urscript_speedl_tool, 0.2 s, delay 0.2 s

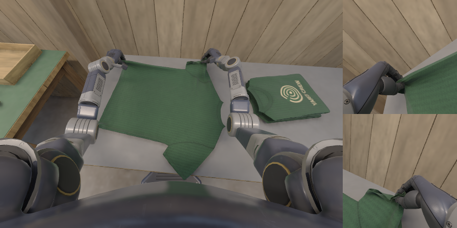R 199 550 664, -42 82 39, 1 -43 90, 0, tips 16 43 125, 22 52 126, 3 50 127, -12 47 122, -28 49 109. L -297 552 656, 5 88 47, -8 47 -88, 0, tips 16 -43 124, 22 -54 127, 6 -49 127, -12 -47 122, -28 -48 109. Base. Head 0 62. Camera 628, 0 88 47, 100 0 0

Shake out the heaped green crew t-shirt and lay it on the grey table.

speedl(in_tool([-0.025, -0.009, 0.045, 0.00, 0.00, 0.00]), a=5) # right
rq_move(255) # right
set_thumb([0.000, 0.000, 0.000]) # right
set_index([0.000, 0.000, 0.000]) # right
set_middle([0.000, 0.000, 0.000]) # right
set_ring([0.000, 0.000, 0.000]) # right
set_little([0.000, 0.000, 0.000]) # right
speedl(in_tool([-0.001, 0.011, 0.060, 0.00, 0.00, 0.00]), a=5) # left
rq_move(255) # left
set_thumb([0.000, 0.000, 0.000]) # left
set_index([0.000, 0.000, 0.000]) # left
set_middle([0.000, 0.000, 0.000]) # left
set_ring([0.000, 0.000, 0.000]) # left
set_little([0.000, 0.000, 0.000]) # left
set_base([0.000, 0.000, 0.00])
set_head([0.00, 0.00])
